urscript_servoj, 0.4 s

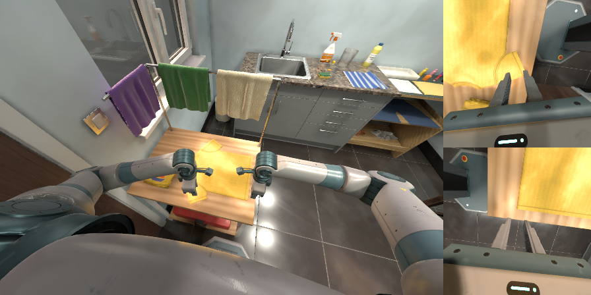R joints 56 27 -90 118 57 -91 1, 423 -65 924, -1 -1 -100, 100 0 -1, 32. L joints 26 44 -58 133 46 -103 -2, 367 214 924, 0 0 -100, -96 -30 0, 32. Torso joints 901. Base. Head 14 52. Camera 128 20 1619, 59 15 -79, 24 -97 0
servoj([0.9836, 0.4637, -1.5651, 2.0622, 0.9914, -1.5965, 0.0178]) # right
rq_move(191) # right
servoj([0.4577, 0.7717, -1.0067, 2.3193, 0.8093, -1.7998, -0.0418]) # left
rq_move(191) # left
set_torso([0.901])
set_base([0.000, 0.000, 0.0000])
set_head([0.2460, 0.9072])

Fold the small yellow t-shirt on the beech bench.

servoj([0.9292, 0.3841, -1.5981, 1.8910, 0.9204, -1.5144, -0.0379]) # right
servoj([0.3643, 0.7688, -1.0057, 2.2099, 0.7079, -1.6890, 0.0689]) # left
set_base([0.000, 0.000, 0.0004])
set_head([0.2486, 0.9068])
